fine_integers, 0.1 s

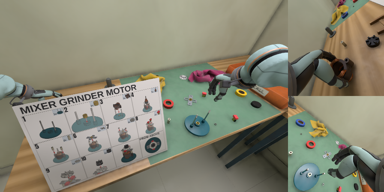R 478 -310 201, 0 0 -100, 99 -13 0, 22, tips 12 22 104, 20 57 105, 5 57 105. L 638 405 37, 0 -1 -100, -71 70 0, 62, tips 13 -2 105, 20 -75 105, 5 -78 105. Base. Camera 175 -9 506, 72 -8 -69, -10 -100 2
47769,-31027,20139,-23600,-20710,54,2223,1225,2186,10416,2002,5678,10531,483,5660,10529,63752,40512,3685,12163,-28906,84,6228,1272,-168,10458,1963,-7496,10519,544,-7815,10543,0,0,0

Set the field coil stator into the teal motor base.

47765,-31024,20142,-23599,-20709,54,2223,1245,2115,10416,2000,5682,10529,480,5664,10526,63746,40514,3689,12161,-28905,84,5357,1272,-668,10458,1963,-6996,10519,544,-7315,10543,-7,2,1
